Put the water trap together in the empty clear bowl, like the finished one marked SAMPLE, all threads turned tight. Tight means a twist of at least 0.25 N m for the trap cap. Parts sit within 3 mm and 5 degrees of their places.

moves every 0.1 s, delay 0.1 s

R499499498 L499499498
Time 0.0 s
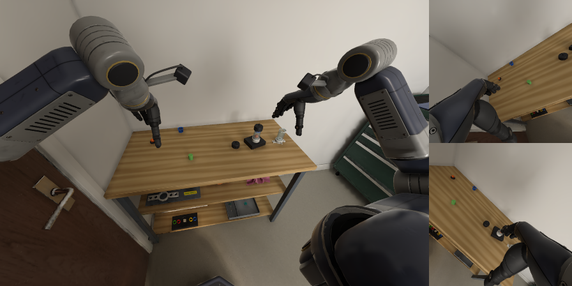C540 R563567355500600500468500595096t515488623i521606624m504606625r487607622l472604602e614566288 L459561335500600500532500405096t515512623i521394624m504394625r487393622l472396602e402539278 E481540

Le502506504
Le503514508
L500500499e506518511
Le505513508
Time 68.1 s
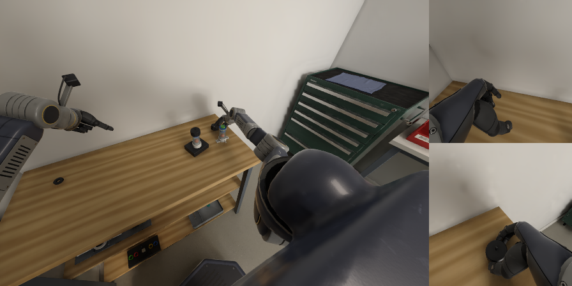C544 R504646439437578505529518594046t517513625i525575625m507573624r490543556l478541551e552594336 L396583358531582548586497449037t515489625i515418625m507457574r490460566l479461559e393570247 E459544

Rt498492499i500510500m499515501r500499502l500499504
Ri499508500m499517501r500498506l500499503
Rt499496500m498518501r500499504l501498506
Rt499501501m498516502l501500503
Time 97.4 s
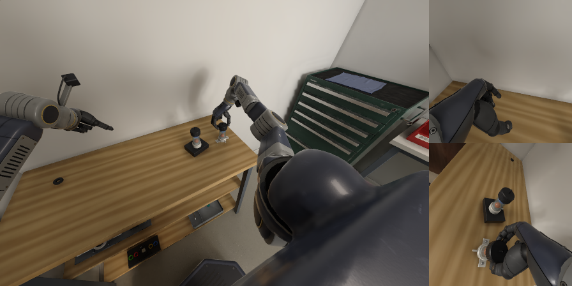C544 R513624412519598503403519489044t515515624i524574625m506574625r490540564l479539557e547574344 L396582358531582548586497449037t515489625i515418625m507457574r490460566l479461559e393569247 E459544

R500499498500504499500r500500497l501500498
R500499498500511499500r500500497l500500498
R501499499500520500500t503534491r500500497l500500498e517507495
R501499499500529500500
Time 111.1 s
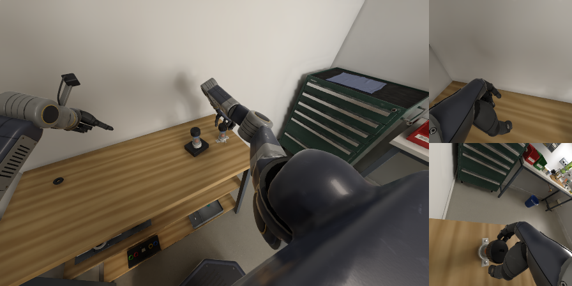C544 R514625412480598500598520499061t515508625i524584626m506584626r490540559l478541553e536575345 L396582358531582548586497449037t515489625i515418625m507457574r490460566l479461559e393569247 E459544

R500499501501455500500l500500504e533507494
R499499500501451500500t500501500r500500502l500500503
R499499499500450500500r500500502
R498499500500450500500r500500502l500500502e528504491
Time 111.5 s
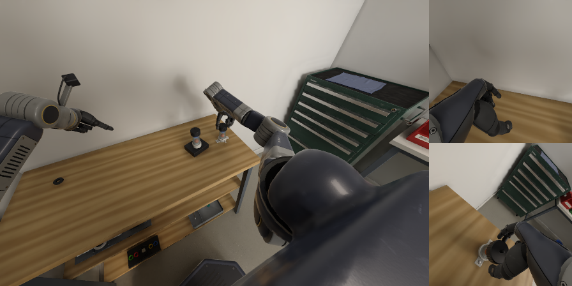C544 R514625413485598488576519562060t515509625i524584626m507584626r490540564l479539558e550579342 L396583358531582548586497449037t515489625i515418625m507457574r490460566l479461559e393570247 E459544

R498499500500450500500
R498498499500450500500
R498499499500450500500r500500501e517503492
R497499499500450500500
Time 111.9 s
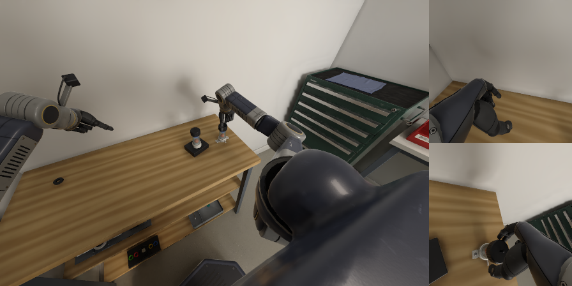C544 R513625413498598480513520597060t515509625i524584626m507584626r490540566l478539559e561582338 L396583358531582548586497449037t515489625i515418625m507457574r490460566l479461559e393570247 E459544

R498498498500450500500
R498498498500449501500
R498499497500449501500e493496504
R498499497501450500500
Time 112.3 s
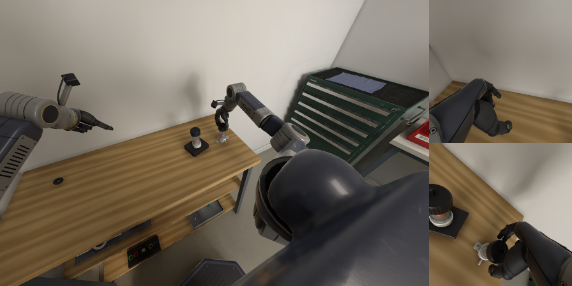C544 R513625413512598484442520579060t515509625i524584626m507584626r490540566l478539559e564582336 L396582358531582548586497449037t515489625i515418625m507457574r490460566l479461559e393569247 E459544

R500499497501450500500
R499499496501452500500t500504500i500496500m500495500
R499499496501458500500
R500498497500466500500t500505500i500495500m500495500
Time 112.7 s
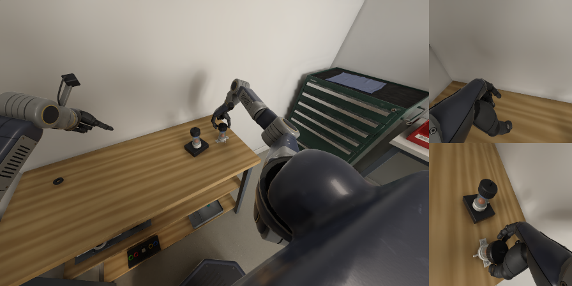C544 R513625413519598496404520520055t515511625i524582626m507581626r490540566l478539559e557579340 L396583358531582548586497449037t515489625i515418625m507457574r490460566l479461559e393570247 E459544

R500498497500475500500t500504500i500495500m500494500
R499498497501485500500t500504500i500495500m500494500
R500499497501493500500t500499500i500494500m500494500
R500499498i500494500m500499500
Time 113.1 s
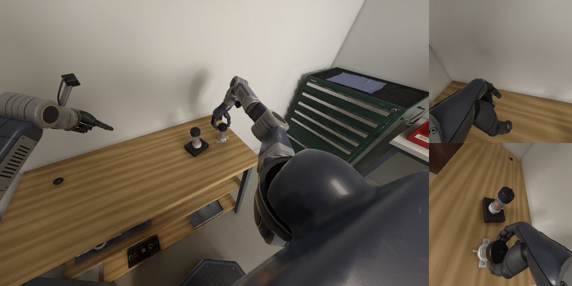C544 R513625412519598503402519489048t516513625i524576626m506575626r490540566l478539559e548574344 L396583358531582548586497449037t515489625i515418625m507457574r490460566l479461559e393570247 E459544

R500499498500500499500t499502499i500499499m500498499
Rt500515498i499495499m500493498r500500498l501500499
Rt501528495i498489497m499488496r500500497l501500497
Rt502535491i498484496m499484494
